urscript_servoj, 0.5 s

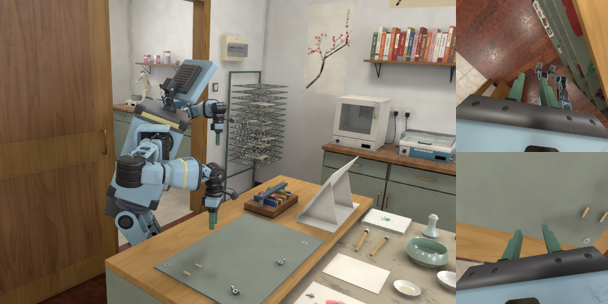R joints 109 105 -97 127 86 -84 37, 280 -495 108, 0 0 -100, -26 -97 0, 41. L joints 122 71 -85 131 105 -101 62, 342 307 241, 0 0 -100, 1 -100 0, 30. Torso joints 463. Base. Camera 196 -1764 742, 10 96 -26, 100 -9 4
servoj([1.9061, 1.8359, -1.6909, 2.2132, 1.4993, -1.4727, 0.6420]) # right
rq_move(160) # right
servoj([2.1362, 1.2443, -1.4765, 2.2934, 1.8352, -1.7545, 1.0851]) # left
rq_move(185) # left
set_torso([0.463])
set_base([0.000, 0.000, 0.0000])

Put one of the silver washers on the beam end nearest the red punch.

servoj([1.8681, 2.2224, -1.7251, 2.1868, 1.4774, -1.4073, 0.5195]) # right
servoj([2.1377, 1.2434, -1.4759, 2.2925, 1.8359, -1.7562, 1.0852]) # left
